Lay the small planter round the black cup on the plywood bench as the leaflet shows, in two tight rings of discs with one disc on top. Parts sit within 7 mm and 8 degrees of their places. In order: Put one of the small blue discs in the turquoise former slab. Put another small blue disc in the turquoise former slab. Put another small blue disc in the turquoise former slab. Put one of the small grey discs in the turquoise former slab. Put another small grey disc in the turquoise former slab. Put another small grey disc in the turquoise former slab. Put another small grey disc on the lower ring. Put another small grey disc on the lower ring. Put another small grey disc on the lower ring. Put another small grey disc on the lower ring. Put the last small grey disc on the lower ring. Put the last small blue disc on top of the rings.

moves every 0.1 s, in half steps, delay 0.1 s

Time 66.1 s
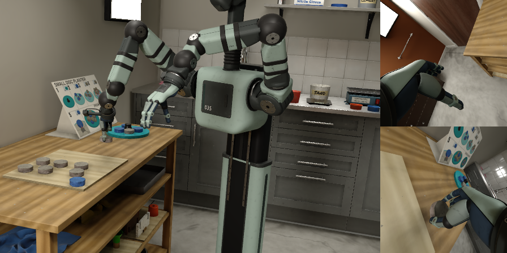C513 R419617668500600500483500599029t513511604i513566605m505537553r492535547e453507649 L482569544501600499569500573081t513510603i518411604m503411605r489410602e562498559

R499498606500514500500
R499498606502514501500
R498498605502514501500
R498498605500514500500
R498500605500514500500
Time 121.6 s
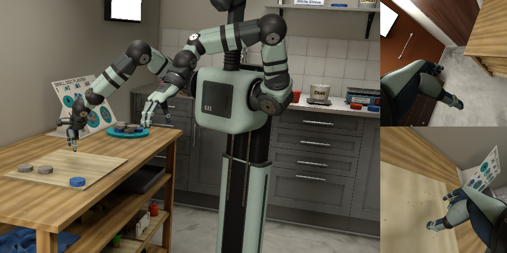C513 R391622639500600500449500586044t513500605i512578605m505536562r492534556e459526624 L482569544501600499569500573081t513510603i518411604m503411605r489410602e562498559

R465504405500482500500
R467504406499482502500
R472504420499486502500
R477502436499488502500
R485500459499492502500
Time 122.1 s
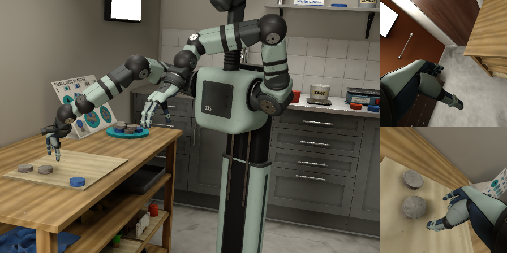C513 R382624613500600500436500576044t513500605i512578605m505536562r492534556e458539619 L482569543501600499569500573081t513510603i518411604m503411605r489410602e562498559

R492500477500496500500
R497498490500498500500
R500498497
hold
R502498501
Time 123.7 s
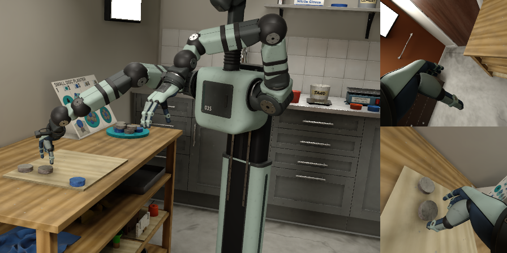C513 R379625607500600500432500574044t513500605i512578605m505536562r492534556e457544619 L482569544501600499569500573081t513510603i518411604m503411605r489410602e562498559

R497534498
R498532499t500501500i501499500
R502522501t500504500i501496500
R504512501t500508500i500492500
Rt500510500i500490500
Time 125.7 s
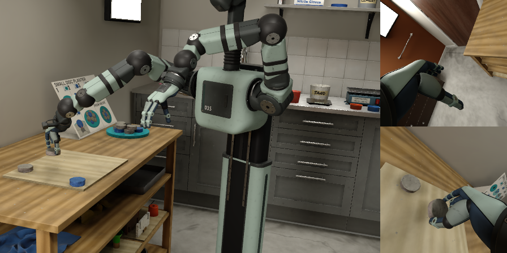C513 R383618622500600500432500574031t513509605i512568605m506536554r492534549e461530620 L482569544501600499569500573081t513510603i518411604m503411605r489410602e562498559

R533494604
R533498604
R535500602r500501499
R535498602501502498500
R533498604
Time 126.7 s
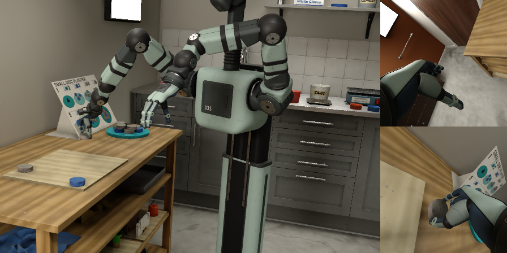C513 R399617675500600500434500575031t513509605i512568605m506537553r491536547e457515635 L482569544501600499569500573081t513510603i518411604m503411605r489410602e562498559

R536500600e470492552
R533498601e468494558
R533498601498502499500e468496564
R534500599
R534500599
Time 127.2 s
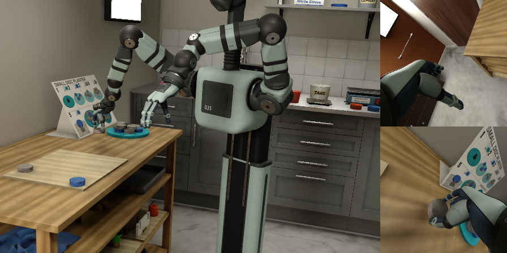C513 R407617704500600500434500575031t513509605i512568605m506537553r491536547e449512650 L482569544501600499569500573081t513510603i518411604m503411605r489410602e562498559

R534498599
R534498599
R534498599
R533500598500502500500
R531500600
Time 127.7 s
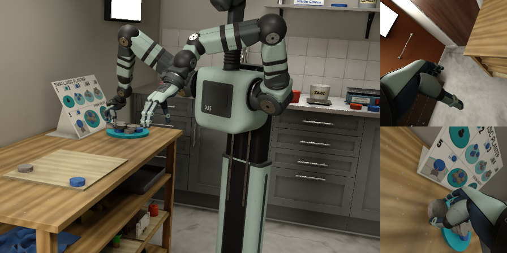C513 R416618732500600500434500576031t513509605i512568605m506537553r491536547e443512674 L482569544501600499569500573081t513510603i518411604m503411605r489410602e562498559

R533498601
R533498601499502502500
R531498600
R533498601
R533498598
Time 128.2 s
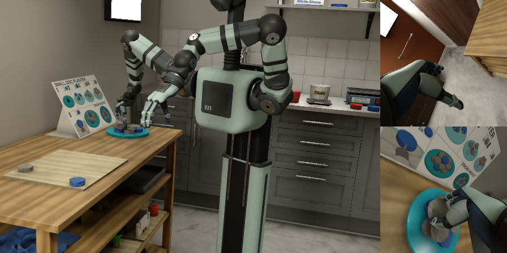C513 R424617761500600500435500576031t513509605i512568605m506537553r491536547e443517696 L482569544501600499569500573081t513510603i518411604m503411605r489410602e562498559

R532500595
R528498584
R523498566
R515498543502502501500
R510498524e499520512
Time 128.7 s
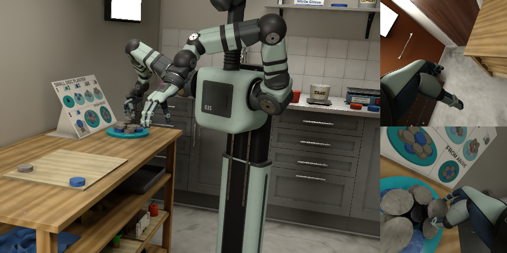C513 R431618783501600500435500576031t513509605i512568605m506537553r491536547e446527713 L482569544501600499569500573081t513510603i518411604m503411605r489410602e562498559

R506496512e495518504
R504496505e494514501
hold
R503498502
hold
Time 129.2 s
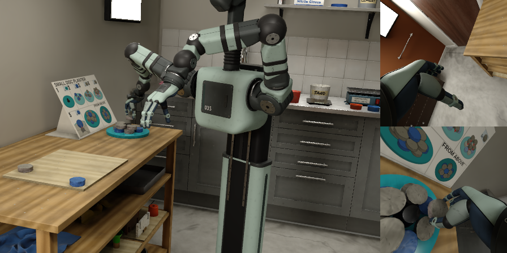C513 R431617786500600500436500577031t513509605i512568605m506537553r491536547e445531714 L482569544501600499569500573081t513510603i518411604m503411605r489410602e562499559

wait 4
R502498497
hold
hold
hold
R504512501
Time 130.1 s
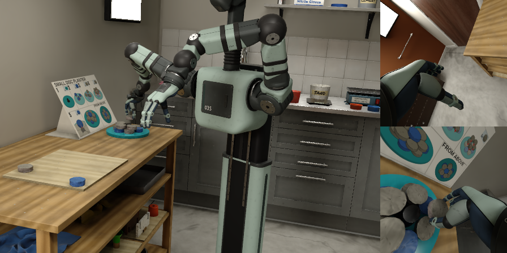C513 R431618785500600500436500577031t513509605i512568605m506537553r491536547e445531714 L482569544501600499569500573081t513510603i518411604m503411605r489410602e562499559

R504528501
R504532498
R502526497t500518497
R499514494
R499506492t500514498i502486498
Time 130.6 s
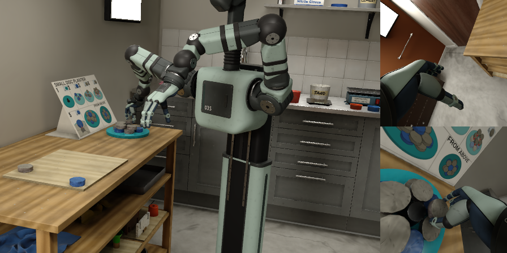C513 R431624785500600500436500577031t513509604i512568605m506537553r491536547e445534716 L482569544501600499569500573081t513510603i518411604m503411605r489410602e562499559

R500502493t500505500i500495500
R501502496t501500500i500501500
Rt501499500
Ri500501500
Rt500499500
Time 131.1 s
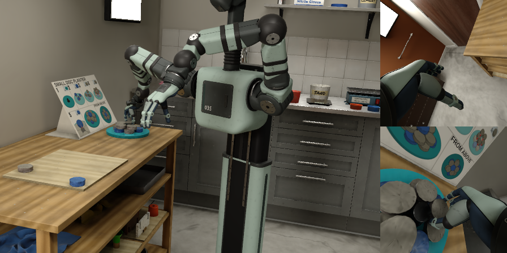C513 R431625784500600500436500577034t513507604i512569605m506537553r491536547e445534715 L482569544501600499569500573081t513510603i518411604m503411605r489410602e562499559

Rt500497500i500503500
Rt500496500i500504500
R503496500t500497500m500500501r500500501
R503486500t500499500m500499505r500499504
R501474498497500500500i500502500m500498506r500499504
R496462485t500497500i500504500m500499506r500499505
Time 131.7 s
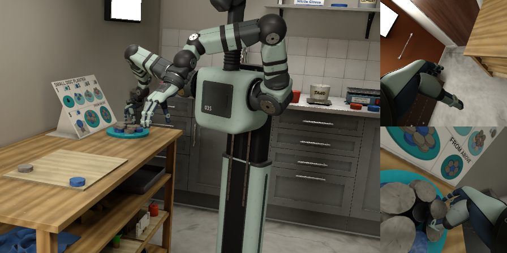C513 R431624784500600500436500577039t513503604i512574605m506537556r491535549e445533715 L482569544501600499569500573081t513510603i518411604m503411605r489410602e562499559

R489456467500496500500m500500505r500499504
R479466440500492500500r500499504
R468482418500490500500
R464492407500490500500
R463498404500490500500
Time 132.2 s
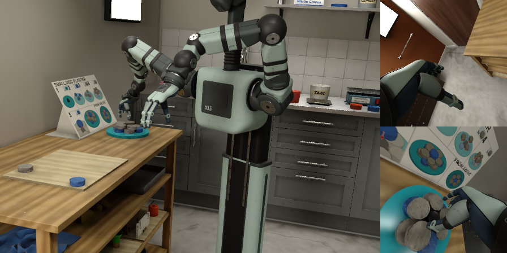C513 R424616769500600500432500573044t513500604i512577605m506536562r491534555e443524704 L482569544501600499569500573081t513510603i518411604m503411605r489410602e562499559

R463502404500488500500
R463502404500488500500
R463502404500488500500
R465502402500488500500
R463502404500490500500
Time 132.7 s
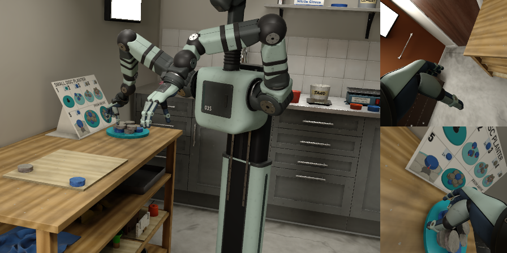C513 R414617741500600500424500565044t513500604i512577605m506536562r491534555e441517686 L482569544501600499569500573081t513510603i518411604m503411605r489410602e562498559

R463502404500490500500
R462502403500488500500
R462502406499488502500
R462502406499490502500
R462502406500490500500
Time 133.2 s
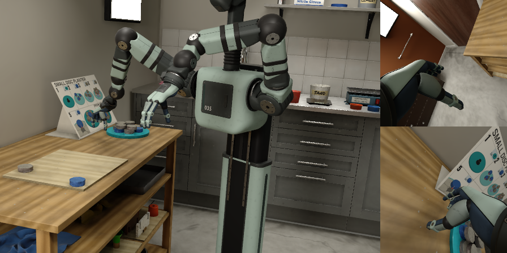C513 R403619714500600500418500557044t513500604i512577605m506536562r491534555e442515666 L482569544501600499569500573081t513510603i518411604m503411605r489410602e562498559

R461502405500488500500
R462502403500488500500
R462502406500490500500
R462502406500490500500
R461502405499488502500
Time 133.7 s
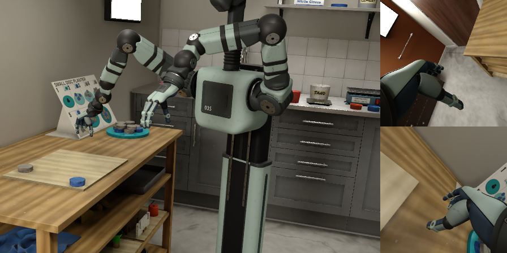C513 R392620687500600500412501548044t513500604i512577605m506536562r491534555e446516649 L482569544501600499569500573081t513510603i518411604m503411605r489410602e562498559

R462502403499488502500
R463502404500488500500
R462502403500488500500
R461502405500490500500
R461502405499490502500e506532465
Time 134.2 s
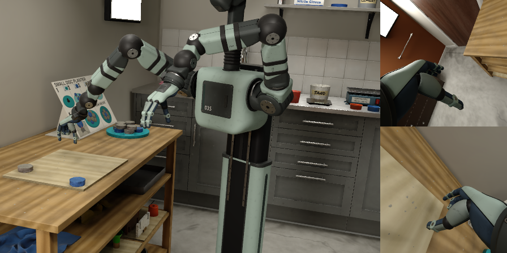C513 R381621659501600500407501538044t513500604i512577605m506536562r491534555e450521637 L482569544501600499569500573081t513510603i518411604m503411605r489410602e562498559

R461502405500488503500
R462502403502488501500
R461502405500490500500
R462502403499488502500
R461502405499488502500
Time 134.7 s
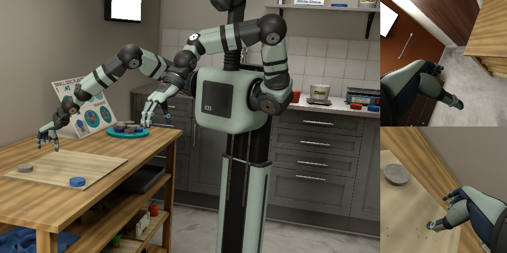C513 R370623632501600500404501528044t513500604i512577605m506536562r491534555e451529630 L482569544501600499569500573081t513510603i518411604m503411605r489410602e562498559

R463502409500490500500
R469502420500492500500
R476502438499492502500
R485500459
R494498478
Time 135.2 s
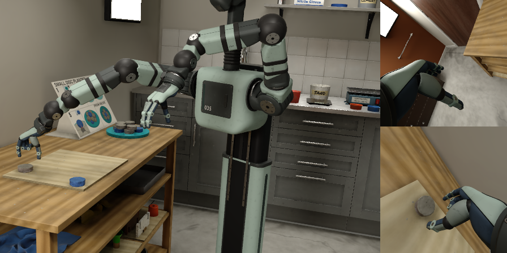C513 R361624610501600500402501520044t513500604i512577605m506536562r491534555e448542628 L482569544501600499569500573081t513510603i518411604m503411605r489410602e562498559

R498498489500498500500
hold
R501498498
hold
hold
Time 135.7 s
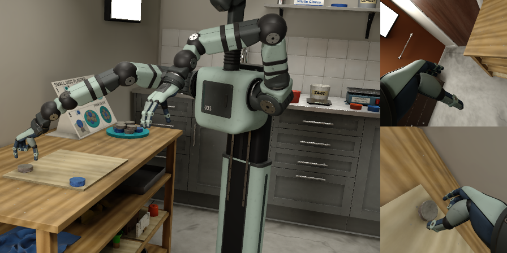C513 R360624608501600500402501519044t513500604i512577605m506536562r491534555e447545629 L482569544501600499569500573081t513510603i518411604m503411605r489410602e562498559

hold
hold
hold
R505496504
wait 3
R504512498499500502500
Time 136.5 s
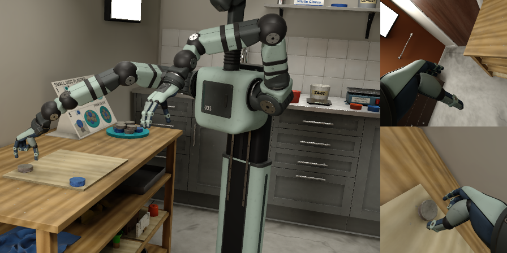C513 R360624608501600500402501519044t513500604i512577605m506536562r491534555e447545629 L482569544501600499569500573081t513510603i518411604m503411605r489410602e562498559

R504526495
R502532497
R503532500t500502500i500498500
R504524501t500506500i500495500
R503512502t500509500i500492500
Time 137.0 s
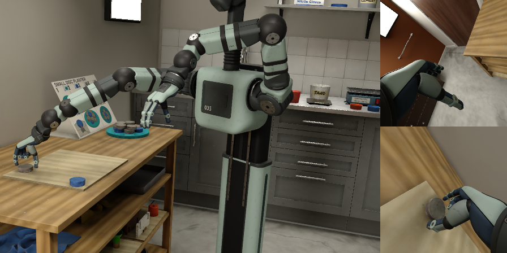C513 R361632607500600500402500519043t513501604i512576605m506536562r491534555e446550629 L482569544501600499569500573081t513510603i518411604m503411605r489410602e562498559

Rt500511500i500490500
Rt500511500i500490500
Rt500502500i501497500
Rt500508499i501491499m500500498r500500498
Rt501515498i502484498m500500497
Rr500500497
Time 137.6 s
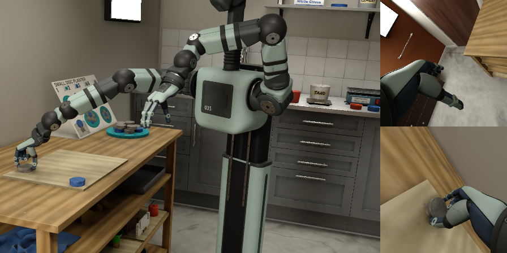C513 R361633607500600499402500519031t513509604i513569605m506536561r491534555e446552629 L482569544501600499569500573081t513510603i518411604m503411605r489410602e562498559

R503496500502500501500t501518498i501481497m500500497
R503486500r500500498
R505472504m500500497r500500498
R508452513t501519497r500500498
R514436525500504500500
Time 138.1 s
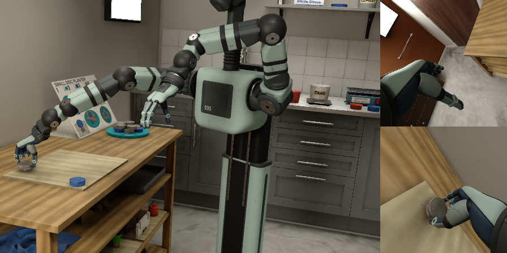C513 R361629608500600500402500519030t513509604i512568605m506536556r491534551e447549628 L482569544501600499569500573081t513510603i518411604m503411605r489410602e562498559

R523440549500510500500i503482497m500500498r500501498
R533454574500514500500e521436498
R540472591500516500500
R543486598500516500500m500501499r500501498
R544494599501518498500
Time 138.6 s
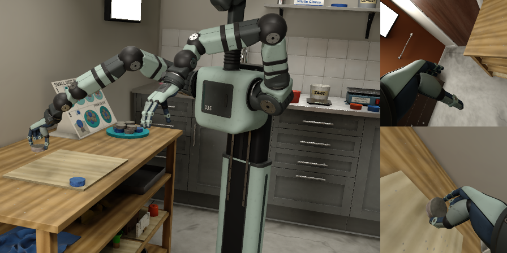C513 R368617626499600500404499529030t513510604i513568605m506536554r491535549e452531628 L482569544501600499569500573081t513510603i518411604m503411605r489410602e562498559

R543496598501518498500
R545498597500518500500
R547500599500518500500
R545498597501518498500e498484516
R547498596501516498500
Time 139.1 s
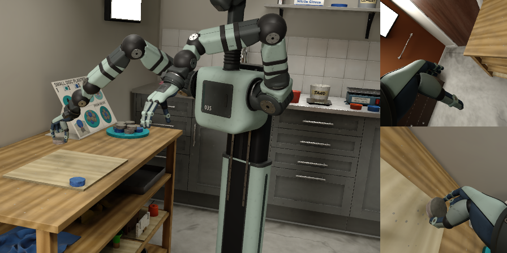C513 R379617653500600500411500545030t513510604i513568605m506537554r491535547e454520633 L482569544501600499569500573081t513510603i518411604m503411605r489410602e562498559

R548498594500516500500
R548498597500518500500
R548498597500518500500
R551500594501518498500
R551498594501518498500
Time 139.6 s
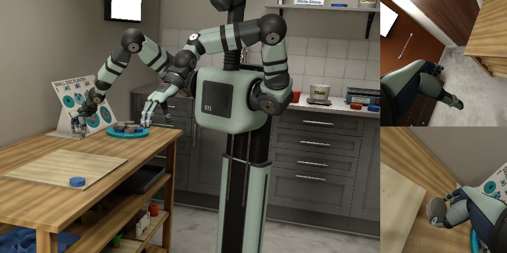C513 R391617680500600500420500559030t513510604i513568605m506537554r491535547e452515641 L482569544501600499569500573081t513510603i518411604m503411605r489410602e562498559

R551498594502518501500
R552498592502518501500
R552498592500516500500
R552498592500516500500e482498549
R554500592500518500500e482502551
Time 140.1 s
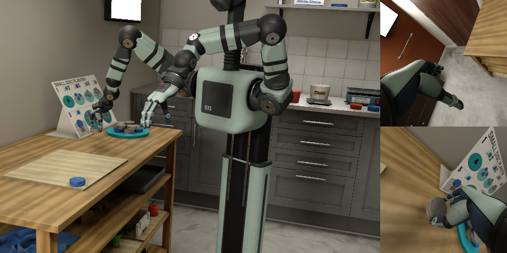C513 R404617707500600501431500572030t513510604i513568605m506537554r491535547e447513653 L482569544501600499569500573081t513510603i518411604m503411605r489410602e562498559

R554500592500518500500t502518497m500501499r500501500e483502557
R553498590500518500500
R554498589500518500500
R556498590500518500500
R556498590500516500500
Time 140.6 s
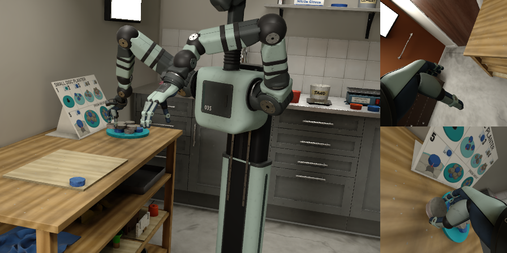C513 R419617732500600501444499583031t513510604i513568605m506538553r491536547e443513670 L482569544501600499569500573081t513510603i518411604m503411605r489410602e562498559

R556498590500516500500
R556498590500518500500
R557498588500518500500
R557500588500518500500
R555500584500516500500
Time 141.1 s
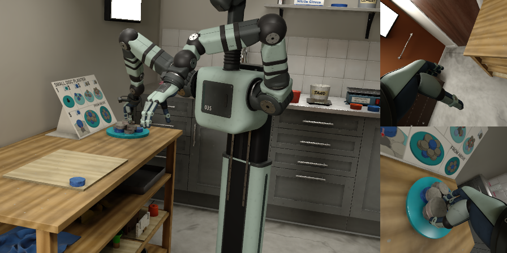C513 R435617761500600500460500592031t514510604i513568605m506538553r491536547e442517693 L482569544501600499569500573081t513510603i518411604m503411605r489410602e562498559

R549498573500514500500
R540498557502512501500
R529498538502508501500
R516496522500504500500
R509496511500502500500
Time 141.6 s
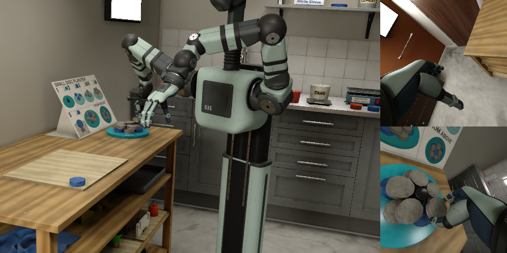C513 R444617775500600500469500595031t514510604i513568605m506538553r491536547e443522703 L482569544501600499569500573081t513510603i518411604m503411605r489410602e562498559

hold
R504498501
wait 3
R502498501
R502500501
R504514505500502500500
R503528510
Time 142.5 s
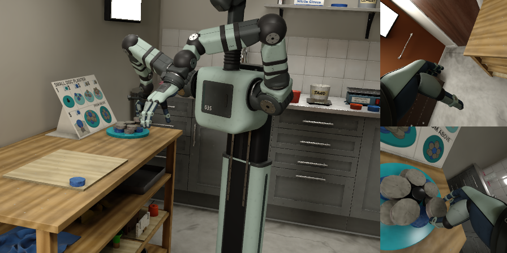C513 R444617775500600500469500595031t514510604i513568605m506538553r491536547e443522704 L482569544501600499569500573081t513510603i518411604m503411605r489410602e562498559

R500532507
R497526500499500502500
R497516498
R495506496t501514498i501486498
R495502496t500505500i500495500
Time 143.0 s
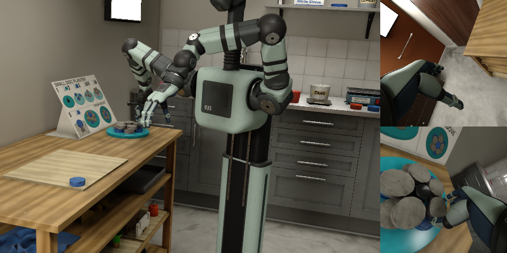C513 R443625776500600500470500595031t514510604i513568605m506538553r491536547e443526707 L482569544501600499569500573081t513510603i518411604m503411605r489410602e562498559

Rt500499500i500501500
R502500501
Ri500501500
Rt500499500
Rt500497500i500503500
